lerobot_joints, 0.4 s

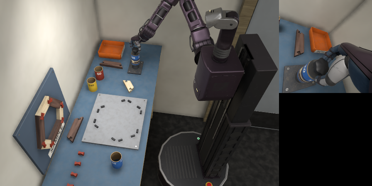R joints -21 128 -11 126 56 -51 120, 401 -404 161, 0 1 -100, 62 -79 -1, 43, tips 12 11 104, 20 67 106, 5 67 106, -8 33 56, -18 33 50. Torso joints 691. Base. Camera 431 794 1165, -3 -64 -77, -100 5 0
{"j1.pos": -20.8, "j2.pos": 128.3, "j3.pos": -11.1, "j4.pos": 125.7, "j5.pos": 55.9, "j6.pos": -50.9, "j7.pos": 119.6, "grip.pos": 53, "thumb_x.pos": 12.3, "thumb_y.pos": 11.5, "thumb_z.pos": 104.3, "index_x.pos": 20.1, "index_y.pos": 66.9, "index_z.pos": 105.5, "middle_x.pos": 4.8, "middle_y.pos": 67.0, "middle_z.pos": 105.5, "ring_x.pos": -8.2, "ring_y.pos": 33.5, "ring_z.pos": 55.6, "little_x.pos": -18.1, "little_y.pos": 32.8, "little_z.pos": 49.6, "t1.pos": 690.7, "forward.pos": 0.0, "left.pos": 0.0, "turn_left.pos": 0.0}

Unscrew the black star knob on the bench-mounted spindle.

{"j1.pos": -38.8, "j2.pos": 136.7, "j3.pos": 6.2, "j4.pos": 110.9, "j5.pos": 90.2, "j6.pos": -71.8, "j7.pos": 147.2, "grip.pos": 53, "thumb_x.pos": 12.4, "thumb_y.pos": 11.6, "thumb_z.pos": 104.4, "index_x.pos": 20.1, "index_y.pos": 66.7, "index_z.pos": 105.5, "middle_x.pos": 4.8, "middle_y.pos": 66.9, "middle_z.pos": 105.5, "ring_x.pos": -8.2, "ring_y.pos": 33.5, "ring_z.pos": 55.8, "little_x.pos": -17.9, "little_y.pos": 32.9, "little_z.pos": 49.6, "t1.pos": 690.2, "forward.pos": 0.1, "left.pos": -0.1, "turn_left.pos": 0.0}
